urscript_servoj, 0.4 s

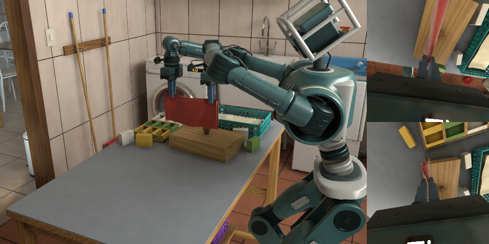R joints 103 15 -85 51 -86 104 52, 591 -130 243, 1 0 -100, -25 -97 0, 6. L joints 116 -1 -95 77 -63 90 63, 414 -85 241, -1 -1 -100, -24 -97 1, 6. Torso joints 348. Base. Camera 166 1352 693, 23 -91 -35, -97 -24 -1
servoj([1.7994, 0.2578, -1.4792, 0.8848, -1.4961, 1.8211, 0.9036]) # right
rq_move(241) # right
servoj([2.0220, -0.0148, -1.6612, 1.3438, -1.1031, 1.5784, 1.0959]) # left
rq_move(241) # left
set_torso([0.348])
set_base([0.000, 0.000, 0.0000])

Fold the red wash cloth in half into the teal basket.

servoj([1.7997, 0.2597, -1.4788, 0.8878, -1.4958, 1.8210, 0.9042]) # right
rq_move(238) # right
servoj([2.0227, -0.0154, -1.6610, 1.3442, -1.1028, 1.5784, 1.0974]) # left
rq_move(238) # left
set_base([-0.034, -0.071, 0.0093])
